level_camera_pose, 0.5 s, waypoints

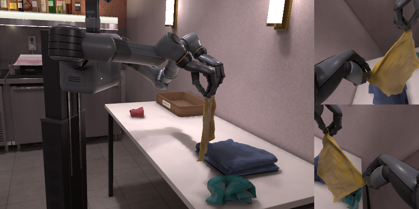R 184 211 1007, 21 98 1, 98 -21 4, 0, tips 16 46 120, 24 53 123, 6 59 125, -13 52 121. L 257 210 1226, 16 98 -12, -78 20 59, 2, tips 16 -40 122, 25 -58 124, 6 -59 125, -13 -53 121. Base. Camera 1367, 1 25 97, 100 -4 0
R546553502521598501598479504000t500500500i500500500m500500500r500500500 L564552556516598488422520559002t500500500i500500500m500500500r500500500 B500500500

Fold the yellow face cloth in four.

Rt503513494i499491496m500492496 L564552556516598488422520559000t504483493i499513495m500506497
